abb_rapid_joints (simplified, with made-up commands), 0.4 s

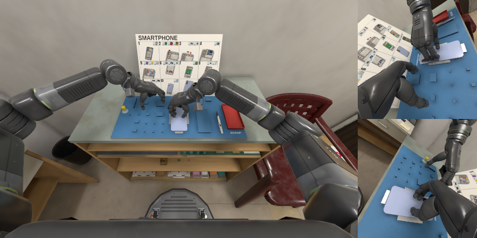R joints 65 27 -64 97 75 -69 -14, 465 0 35, 0 0 -100, 26 97 0, 26, tips 15 26 124, 24 67 125, 6 68 125, -10 40 66, -22 39 60. L joints 81 45 -81 95 90 -56 -13, 515 124 58, 0 0 -100, -50 87 0, 86, tips 15 3 124, 23 -98 125, 6 -97 125, -10 -40 66, -22 -39 59. Torso joints 291. Base. Head 0 50. Camera 90 1 494, 61 0 -79, 0 -100 0
T_ROB_R: MoveAbsJ [65.1,26.9,-63.6,97.1,75.3,-68.8,-14.1], v10, fine, tool0;
T_ROB_R: g_MoveTo 26.1;
T_ROB_R: Set_thumb [15.1,26.1,124.3];
T_ROB_R: Set_index [24.1,66.7,125.1];
T_ROB_R: Set_middle [6.2,67.6,125.0];
T_ROB_R: Set_ring [-9.9,40.2,66.2];
T_ROB_R: Set_little [-21.7,38.8,59.7];
T_ROB_L: MoveAbsJ [81.4,44.8,-80.9,95.4,90.0,-55.7,-12.6], v10, fine, tool0;
T_ROB_L: g_MoveTo 85.6;
T_ROB_L: Set_thumb [14.8,3.1,124.3];
T_ROB_L: Set_index [23.2,-97.8,125.3];
T_ROB_L: Set_middle [6.3,-97.3,125.3];
T_ROB_L: Set_ring [-10.1,-40.5,65.6];
T_ROB_L: Set_little [-21.7,-38.5,59.4];
Set_torso [291.0];
Set_base [0.0,0.0,0.0];
Set_head [-0.1,50.1];

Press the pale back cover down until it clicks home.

T_ROB_R: MoveAbsJ [64.3,26.8,-64.0,96.3,74.9,-68.0,-14.9], v20, fine, tool0;
T_ROB_R: g_MoveTo 26.3;
T_ROB_R: Set_thumb [15.0,26.4,124.3];
T_ROB_R: Set_index [23.1,67.9,125.1];
T_ROB_R: Set_middle [6.2,68.1,125.1];
T_ROB_R: Set_ring [-9.3,40.2,65.8];
T_ROB_R: Set_little [-21.5,38.9,59.7];
T_ROB_L: MoveAbsJ [81.3,44.6,-80.9,95.0,90.2,-55.7,-12.9], v10, fine, tool0;
T_ROB_L: g_MoveTo 85.9;
T_ROB_L: Set_thumb [14.9,3.1,124.2];
T_ROB_L: Set_middle [6.3,-97.5,125.3];
T_ROB_L: Set_ring [-10.2,-40.4,65.8];
T_ROB_L: Set_little [-21.4,-38.5,59.4];
Set_base [0.0,-0.1,0.0];
Set_head [-0.2,50.0];
